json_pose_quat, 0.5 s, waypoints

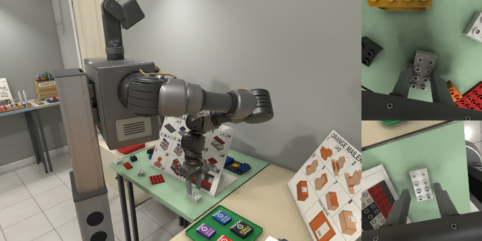R 272 -157 48, 0 0 -100, -96 -27 0, 42. L 463 363 21, 0 0 -100, -72 -69 0, 31. Base. Camera -149 -932 652, 41 85 -33, 89 -45 -4
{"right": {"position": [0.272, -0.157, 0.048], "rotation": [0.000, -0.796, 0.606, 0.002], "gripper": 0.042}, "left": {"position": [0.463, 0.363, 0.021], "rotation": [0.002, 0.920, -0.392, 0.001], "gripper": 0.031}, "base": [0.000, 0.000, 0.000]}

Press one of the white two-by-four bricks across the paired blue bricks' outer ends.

{"right": {"position": [0.272, -0.158, 0.047]}, "left": {"position": [0.474, 0.324, 0.052], "rotation": [0.002, 0.946, -0.325, 0.002], "gripper": 0.001}}
